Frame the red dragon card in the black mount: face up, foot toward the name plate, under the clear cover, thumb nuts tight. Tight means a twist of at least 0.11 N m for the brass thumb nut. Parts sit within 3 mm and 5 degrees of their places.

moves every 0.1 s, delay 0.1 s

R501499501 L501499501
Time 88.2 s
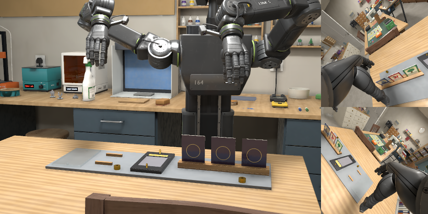C510 R455518560500600500500500400080t513490603i518589604m503590605r489590602l476588586e432482654 L545527514500600500500500600081t513510603i518411604m503410605r489410602l476412586e613475573

hold
Li501500500r500509501l500502501
Lm501500500r500536496l502520506
Li502500500m502500500r502554473l505545497
Lr502545457l506552474
Lr502521461l504534460
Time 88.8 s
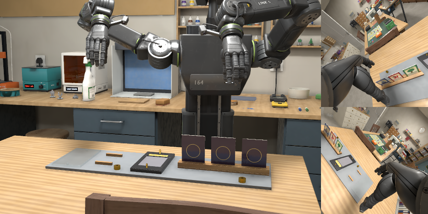C510 R455518560500600500500500400080t513490603i518589604m503590605r489590602l476588586e432482654 L545527514500600500500500600081t513510603i519411604m504410605r489445597l478433591e613475573

Lr501504479
Ll500500487
Lr500500498l501500498
Lr500499497l500500498 B501497497
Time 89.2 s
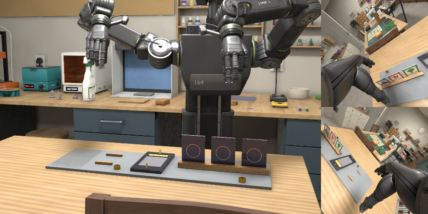C510 R455518560500600500500500400080t513490603i518589604m503590605r489590602l476588586e432482654 L545527514500600500500500600081t513511603i520411604m505410605r492467559l482468553e613475573

Lr500500498l500500498 B505488489
B509476477
Lr500500499l500500499 B513464467
B516455458
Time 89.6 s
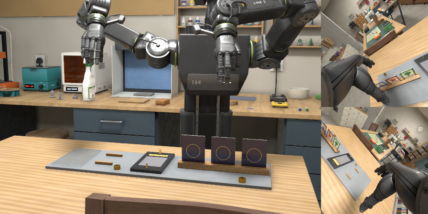C510 R448517561499600500496500400080t513490603i518589604m503590605r489590602l476588586e427482656 L537527513500600500504500600081t513511603i520411604m505410605r492467556l482468551e605475569

B518448452
B519445449
B519444448
B519446450
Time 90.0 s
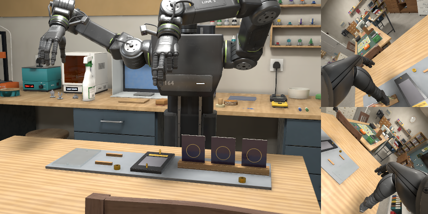C510 R412518569500600500483500401080t513490603i518589604m503590605r489590602l476588586e406482667 L494527509500600500517499598081t513511603i520411604m505410605r492466555l482467550e571475556

B517451455
B514459462
B511469471
B507481482
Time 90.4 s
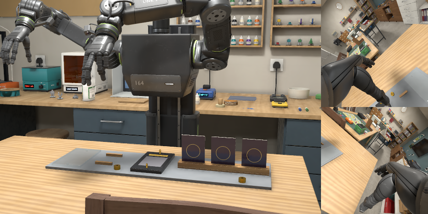C510 R380519583501600500470500405080t513490603i518589604m503590605r489590602l476588586e388482680 L453527512501600500531499595081t513511603i520411604m505410605r492466555l482467550e536475547

B503493493
hold
hold
hold
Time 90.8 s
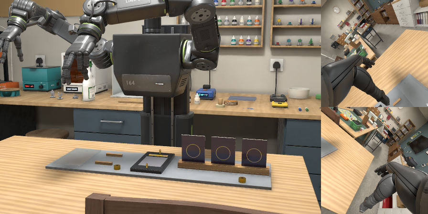C510 R374518587500600500466500406080t513490603i518589604m503590605r489590602l476588586e384482683 L444527513500600500534500594081t513511603i520411604m505410605r492466555l482467550e529475546

hold
hold
hold
hold
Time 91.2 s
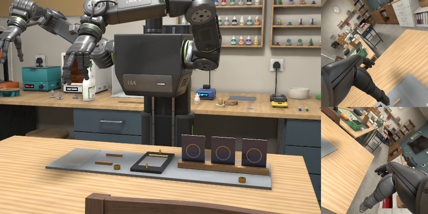C510 R373519586500600500467500406080t513490603i518589604m503590605r489590602l476588586e384482683 L444527513501600500534500594081t513511603i520411604m505410605r492466555l482467550e528475546

hold
hold
hold
L523504498
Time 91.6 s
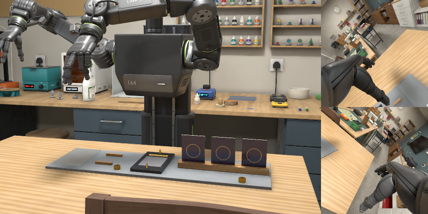C510 R374518586500600500467500406080t513490603i518589604m503590605r489590602l476588586e384482683 L445527513500600500534500594081t513511603i520411604m505410605r492466555l482467550e528475546

L545509495501499500500
L562513492502498500500e554502494
L565513492e555504498
L565514492502498499500e555506501
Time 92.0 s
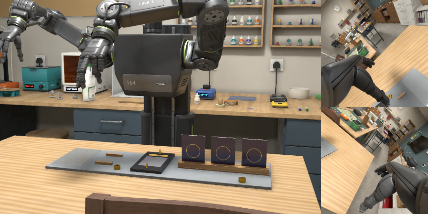C510 R374518586500600500467500406080t513490603i518589604m503590605r489590602l476588586e384482683 L456530512500600501533499594081t513511603i520411604m505410605r492466555l482467550e540476544

L563514492e555510503
L563514492502498499500e555513505
L564514492502498499500e555515509
L564514492503498499500e553517512
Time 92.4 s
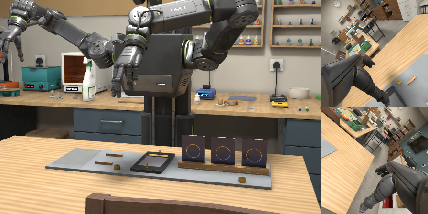C510 R374518586500600500467500406080t513490603i518589604m503590605r489590602l476588586e384482683 L479535508501600502531497595081t513511603i520411604m505410605r492466555l482467550e560479545

L564514492e552519515
L564514492502499499500e550521518
L563514492502499499500
L563514492502498499500
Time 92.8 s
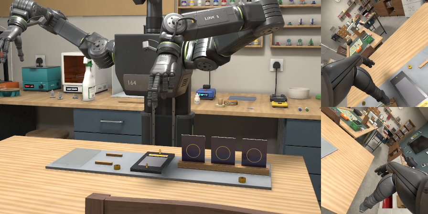C510 R374518586500600500467500406080t513490603i518589604m503590605r489590602l476588586e384482683 L501540505501600505529495595081t513511603i520411604m505410605r492466555l482467550e580485550

L563514493502498499500
L563514493502498499500
L563514493
L563514492502498499500
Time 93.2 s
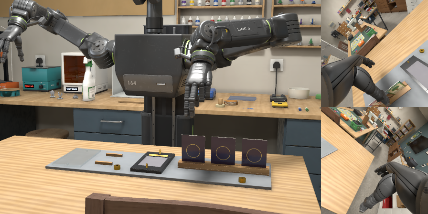C510 R374518586500600500467500406080t513490603i518589604m503590605r489590602l476588586e384482683 L521545502501600507528493596081t513511603i520411604m505410605r492466555l482467550e596496559

L559514493
L541509496
L520504499
hold
